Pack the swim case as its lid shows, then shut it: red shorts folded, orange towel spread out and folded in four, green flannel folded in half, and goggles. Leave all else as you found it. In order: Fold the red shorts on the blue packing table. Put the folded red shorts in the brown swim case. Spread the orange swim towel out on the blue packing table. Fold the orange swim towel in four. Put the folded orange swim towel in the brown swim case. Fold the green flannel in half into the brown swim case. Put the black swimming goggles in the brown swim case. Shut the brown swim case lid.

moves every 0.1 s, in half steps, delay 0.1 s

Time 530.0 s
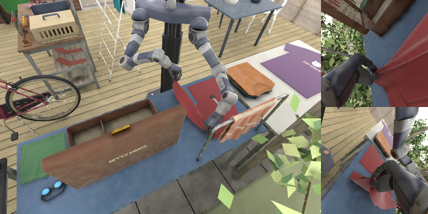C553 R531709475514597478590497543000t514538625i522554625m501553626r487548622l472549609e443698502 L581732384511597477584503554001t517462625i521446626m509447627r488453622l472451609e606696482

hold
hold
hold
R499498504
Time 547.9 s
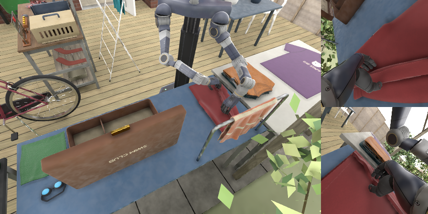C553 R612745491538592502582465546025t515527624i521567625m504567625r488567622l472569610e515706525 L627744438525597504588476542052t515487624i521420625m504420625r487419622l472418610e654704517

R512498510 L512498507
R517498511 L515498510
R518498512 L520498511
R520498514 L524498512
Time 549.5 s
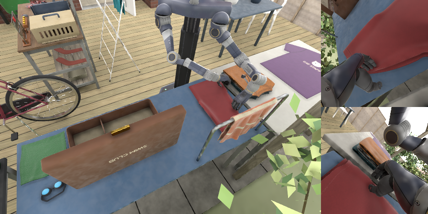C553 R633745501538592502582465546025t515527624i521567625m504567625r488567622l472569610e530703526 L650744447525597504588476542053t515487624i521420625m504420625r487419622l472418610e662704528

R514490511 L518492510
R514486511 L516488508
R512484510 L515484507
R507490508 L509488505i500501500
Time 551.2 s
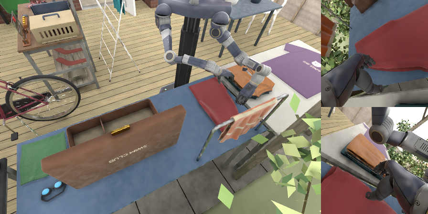C553 R630731496530595495592472528071t515504624i521590626m504590625r488591622l472592608e522699522 L650732453512599512570483569072t515497624i521410625m504410625r487409622l473409609e663706533

R470492473508528506500 L484492513496470505500e495516525
R471492469508530506500 L486494514496472505500
R470494468508532506500 L486494514496472505500
R469494465508532506500 L486494514495472503500
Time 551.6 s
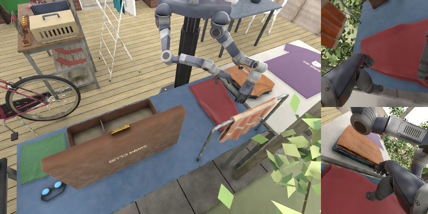C553 R623730489524597494597476504071t515504624i521590626m504590625r488591622l472592608e516698520 L647730456506599511553487584072t515497624i521410625m504410625r487409622l473409609e661711539

R468494464508530506500 L486494514496472502500
R466494459508530506500 L486494514497472503500
R466496459509530505500 L484496513496472505500
R466496457509532505500 L486496514495472503500
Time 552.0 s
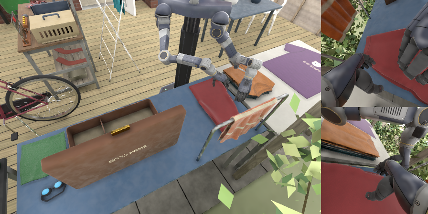C553 R616730480519598496596481480071t515504624i521590626m504590625r488591622l472592608e512697519 L643730458501600509534491594072t515497624i521410625m504410625r487409622l473409609e657716543

R465494454508532506500e489480488 L486496514495472503500
R464496450508530506500 L486496514496472505500
R462496446508530506500 L486496514496472505500
R462496446509532508500 L486498514497472503500e483516515
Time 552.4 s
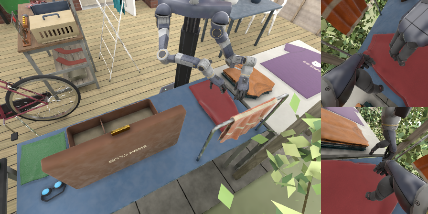C553 R608729468513599499589488456071t515504624i521590626m504590625r488591622l472592608e510693517 L640729461496600505512496599072t515497624i521410625m504410625r487409622l473409609e652721547

R460496444508532506500 L486498514497472503500
R461496443508530506500 L487496513496472505500
R458498440508530506500 L487496513495472503500
R458498438508530506500 L486500514495472503500
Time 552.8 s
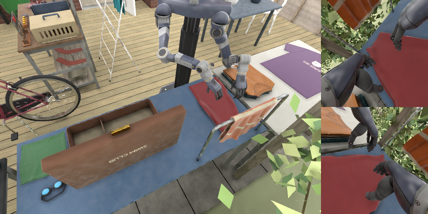C553 R599729455508600503576496435071t515504624i521590626m504590625r488591622l472592608e511688515 L638729463493600500490499600072t515497624i521410625m504410625r487409622l473409609e647725550

R461498443506528505500 L487500513497476503500
R478496470503516503500 L492498507499486502500
hold
R499498504499500502500
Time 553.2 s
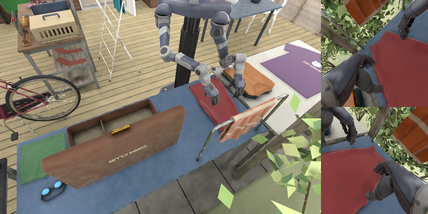C553 R594729447507600506567500426071t515504624i521590626m504590625r488591622l472592608e514685514 L636729464491600498478500598072t515497624i521410625m504410625r487409622l473409609e643727551

hold
hold
R499498502
L497500503
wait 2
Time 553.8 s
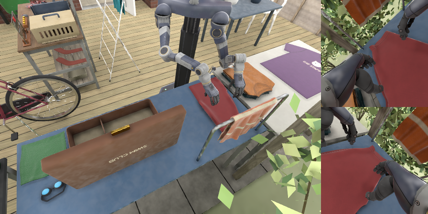C553 R594729447506600506567500426071t515504624i521590626m504590625r488591622l472592608e514685514 L636729464491600498479500598072t515497624i521410625m504410625r487409622l473409609e643727551

hold
R496498502
L497498500500502500500 B500500502
R493500502 L494498498 B500500503
R492500501500502500500 L493498499 B500499504
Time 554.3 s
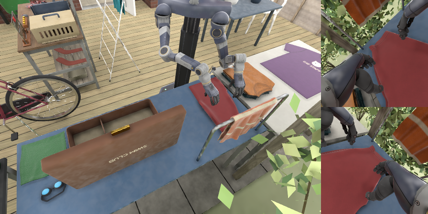C553 R594729447506600506567500426071t515504624i521590626m504590625r488591622l472592608e514685514 L636729464491600498479500598072t515497624i521410625m504410625r487409622l473409609e643727551

R489498501 L491500498500502500500 B501499505
R487498503500502500500e488496498 L487498497500504500500 B501499507
R484498500500504500500 L487498494 B501499508
R483498499500504500500 L487498494500504500500 B501498509
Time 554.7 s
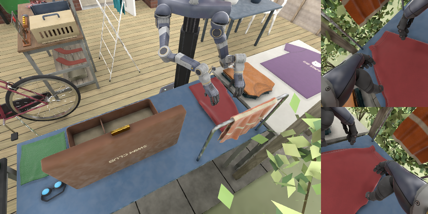C553 R594729447506600506567500426071t515504624i521590626m504590625r488591622l472592608e512685512 L636729464491600498479500598072t515497624i521410625m504410625r487409622l473409609e644727551

R483498499500504500500 L485498493 B501498510
R480498499500504500500 L482498490500504500500 B501498511
R477498500498506499500 L481498492500506500500 B501498512
R476500498498506499500 L479498491498506499500 B501498513
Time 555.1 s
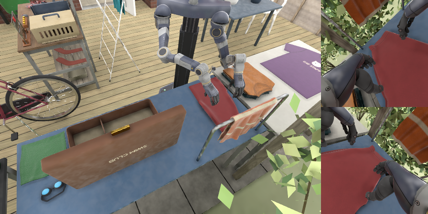C553 R593729447506600505567500426071t515504624i521590626m504590625r488591622l472592608e510686510 L635729464491600499479499598072t515497624i521410625m504410625r487409622l473409609e645726551

R474498500500506500500 L478498490498506499500 B502498515
R473498499500506500500 L476498488500506500500e510490488 B502498516
R471500497500506500500 L476500485500506500500 B502498516
R468498498500506500500 L474498487500506500500 B502497517
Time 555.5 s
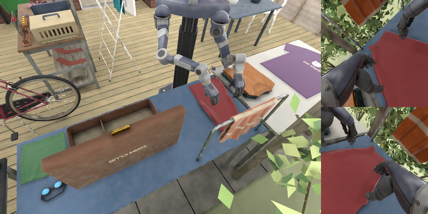C553 R593729446506600505567500426071t515504624i521590626m504590625r488591622l472592608e508688507 L636729464492600498479500598072t515497624i521410625m504410625r487409622l473409609e648724552

R468498498500508500500 L472498487500508500500 B502497518
R466498498500508500500 L470498486500508500500 B502497519
R464498497500508500500 L471498484499508502500 B502497520
R464498497500508500500 L470498483497508500500 B502497521
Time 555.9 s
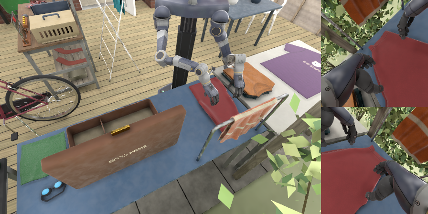C553 R593729446507600505567500426071t515504624i521590626m504590625r488591622l472592608e506689504 L635729464491600499479500598072t515497624i521410625m504410625r487409622l473409609e649723552

R464498497500508500500 L467498484498508499500 B502497521
R463498495500510500500e472500500 L467498484500510500500 B502496522
R460500496500510500500 L465498482500510500500 B502496522
R458498497500508500500 L465498482500508500500 B502497523
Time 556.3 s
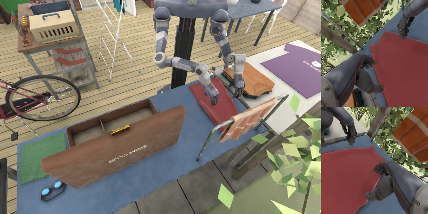C553 R593729446507600505567499425071t515504624i521590626m504590625r488591622l472592608e503690500 L635729464491600498480500598072t515497624i521410625m504410625r487409622l473409609e650722553

R460498496502508501500 L465498482500508500500 B503497523
R463498495502510501500 L467498481499510502500 B503496523
R460500496500510500500 L465498479499510502500e508488478 B502496524
R457500496500510500500 L461498481500510500500 B502496524
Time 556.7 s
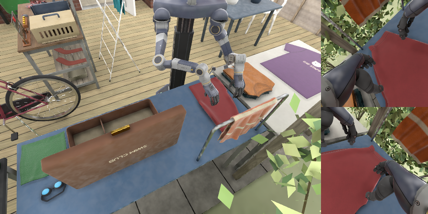C553 R593729446506600506567500426071t515504624i521590626m504590625r488591622l472592608e502692496 L635729463491600498480500598072t515497624i521410625m504410625r487409622l473409609e652720554

R456498497500510500500 L463498483498510499500 B503496524
R457498496500510500500 L464498481498510499500 B503496524
R458500494500510500500 L462498480500510500500 B502496524
R458498494500508500500e469504503 L462498480500510500500 B502496524
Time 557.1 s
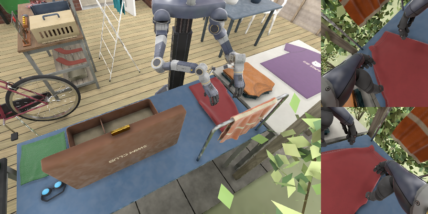C553 R593729446506600506566500425071t515504624i521590626m504590625r488591622l472592608e501695492 L635729463491600498480500598072t515497624i521410625m504410625r487409622l473409609e653718555

R457498496500508500500e469502503 L464498481500510500500 B503497524
R457498496500510500500 L465498482500510500500 B503497524
R460500496500510500500 L465500482499510502500 B502496524
R461500497500510500500 L464500481499508502500 B502496524
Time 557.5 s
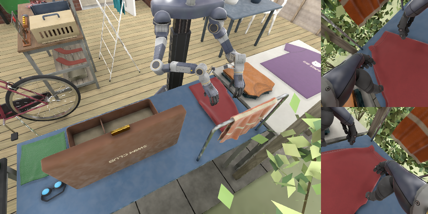C553 R593729446507600506567500425071t515504624i521590626m504590625r488591622l472592608e499696488 L635729464491600499480500598072t515497624i521410625m504410625r487409622l473409609e654717556

R460498496500508500500 L464496481498508499500 B503496523
R461498494500508500500 L467496484498510499500 B503497522
R463498495500510500500 L468500482500510500500 B502497522
R464500497499510502500 L468500482500508500500e503488477 B502497521
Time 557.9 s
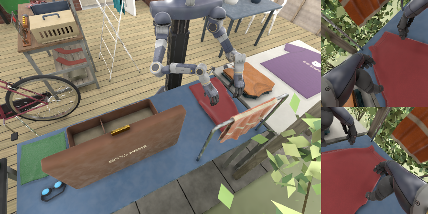C553 R593728446507600505566499425071t515504624i521590626m504590625r488591622l472592608e499699485 L635729463491600498480500598072t515497624i521410625m504410625r487409622l473409609e654715557

R464500497500508503500 L469498485500508500500 B502496521
R464498497502508501500e476500504 L470498486500508500500 B502497520
R467498496500508500500e475502505 L471498484500508500500 B502497519
R470498496500506500500e478504505 L473498486500508500500 B502497518
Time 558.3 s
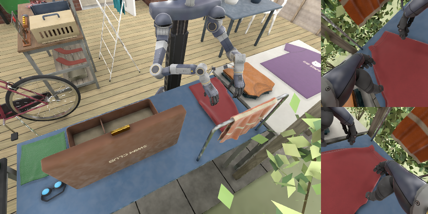C553 R593729446506600505566500425071t515504624i521590626m504590625r488591622l472592608e498700482 L635729464491600499480500598072t515497624i521410625m504410625r487409622l473409609e655713557

R471500497500506500500 L473498486500506500500 B502497518
R470500496500506500500 L474498487497506500500 B502498517
R473498499500506500500 L476498488497506500500 B502498516
R474498500500506500500 L478500490500506500500 B501497514
